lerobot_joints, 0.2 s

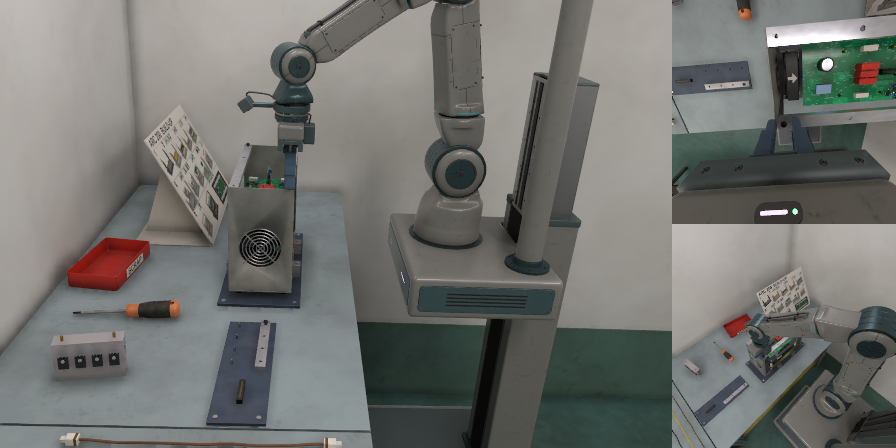R joints 0 3 18 121 -1 56 19, 411 110 264, 0 -1 -100, 0 -100 1, 22. Torso joints 504. Base. Camera 388 1250 639, -6 -92 -38, -100 4 6
{"j1.pos": -0.3, "j2.pos": 3.0, "j3.pos": 17.8, "j4.pos": 121.2, "j5.pos": -1.5, "j6.pos": 56.0, "j7.pos": 18.7, "grip.pos": 20, "t1.pos": 504.5, "forward.pos": 0.0, "left.pos": 0.0, "turn_left.pos": 0.0}

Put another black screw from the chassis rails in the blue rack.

{"j1.pos": -0.3, "j2.pos": 3.3, "j3.pos": 17.7, "j4.pos": 121.1, "j5.pos": -1.5, "j6.pos": 55.8, "j7.pos": 18.7, "grip.pos": 20, "t1.pos": 504.5, "forward.pos": 0.0, "left.pos": 0.0, "turn_left.pos": 0.0}
